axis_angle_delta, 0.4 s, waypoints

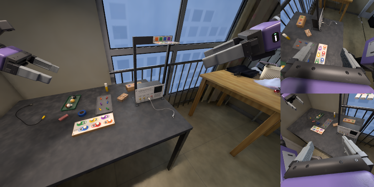R 442 -205 1182, 42 72 -55, 86 -51 0, 94. L 479 351 1113, 32 -70 -64, -91 -41 -1, 94. Base. Camera 139 1 1256, 82 1 -57, 1 -100 0

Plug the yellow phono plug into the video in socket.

right position: 0.0 0.1 0.0
left position: 1.9 12.3 -9.2; rotation: -0.02 -0.03 1.00 27.5
base: 0.0 0.0 0.0
